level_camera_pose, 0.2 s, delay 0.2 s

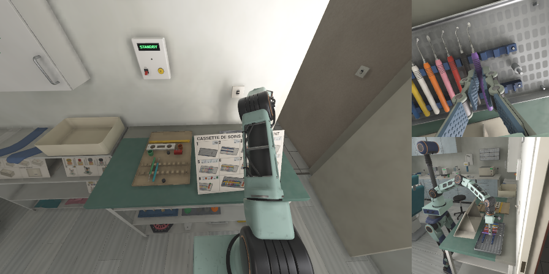R 306 619 665, 0 100 0, 100 0 5, 10. Base. Camera 681, 0 69 72, 100 0 0
R576655416500600500600500505010 B500500500

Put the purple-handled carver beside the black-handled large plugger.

R576656416500600500600500504007
